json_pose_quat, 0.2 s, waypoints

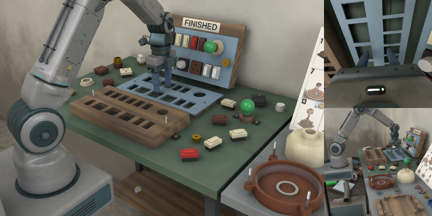R 568 27 32, 0 0 -100, 100 0 0, 52. Camera -324 -735 565, 67 58 -47, 64 -77 -4
{"arm": {"position": [0.568, 0.027, 0.032], "rotation": [0.001, -0.706, -0.708, 0.001], "gripper": 0.052}}

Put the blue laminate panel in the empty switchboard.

{"arm": {"position": [0.568, 0.027, 0.024], "rotation": [0.002, -0.709, -0.705, 0.001]}}
